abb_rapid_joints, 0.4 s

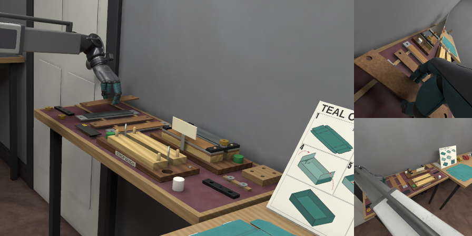R joints -36 83 253 -38 -92 104, 698 330 61, 1 -3 -100, 40 -91 3, 45, tips 15 17 122, 23 77 123, 7 77 122, -8 28 65, -17 31 57. Torso joints 665. Base. Camera 233 -1396 527, 38 88 -28, 92 -37 9
MoveAbsJ [-36.2,83.2,252.6,-37.8,-92.4,103.9], vmax, fine, tool0;
g_MoveTo 45.4;
Set_thumb [15.4,16.7,121.8];
Set_index [23.4,77.0,122.6];
Set_middle [6.8,77.0,122.4];
Set_ring [-7.8,28.5,64.9];
Set_little [-16.7,31.1,56.6];
Set_torso [664.5];
Set_base [0.0,0.0,0.0];

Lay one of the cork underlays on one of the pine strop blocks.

MoveAbsJ [-28.4,84.0,187.1,-39.0,-77.1,83.9], vmax, fine, tool0;
g_MoveTo 30.7;
Set_thumb [16.4,31.0,119.4];
Set_index [22.8,69.9,122.0];
Set_middle [6.5,68.8,120.6];
Set_ring [-8.0,28.6,64.1];
Set_little [-16.2,31.2,57.3];
Set_base [-0.1,0.2,0.0];
